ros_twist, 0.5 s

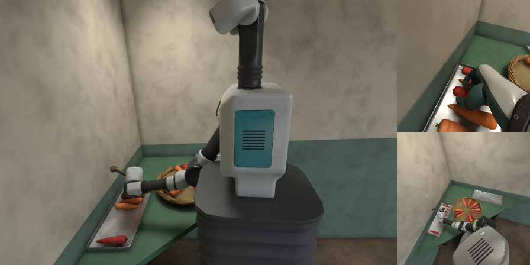R 591 -308 43, 47 4 -88, 9 -100 0, 19, tips 15 23 124, 15 71 125, 7 43 74, -10 40 66, -22 39 60. Base. Camera 45 610 717, 14 -93 -34, -99 -13 -5

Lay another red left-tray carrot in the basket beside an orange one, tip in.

twist: {linear: {x: -0.001, y: 0.000, z: -0.029}, angular: {x: 0.00, y: 0.00, z: 0.00}}
gripper: {position: 0.015}
thumb: {thumb_x: 0.000, thumb_y: 0.005, thumb_z: 0.000}
index: {index_x: 0.000, index_y: -0.007, index_z: 0.000}
middle: {middle_x: 0.000, middle_y: 0.000, middle_z: 0.000}
ring: {ring_x: 0.000, ring_y: 0.000, ring_z: 0.000}
little: {little_x: 0.000, little_y: 0.000, little_z: 0.000}
cmd_vel: {linear: {x: 0.000, y: 0.000}, angular: {z: 0.000}}
